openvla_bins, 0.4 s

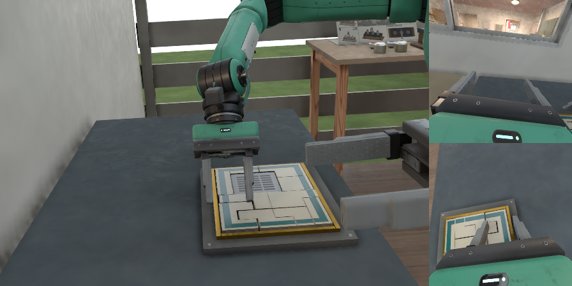R 25 87 750, 6 95 -30, -100 6 -1, 55. L 96 27 354, -99 12 3, -1 -30 95, 110. Base. Camera 414, -5 -93 -36

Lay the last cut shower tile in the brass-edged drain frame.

153 94 137 136 159 139 127 128 128 128 128 128 128 255 128 128 128
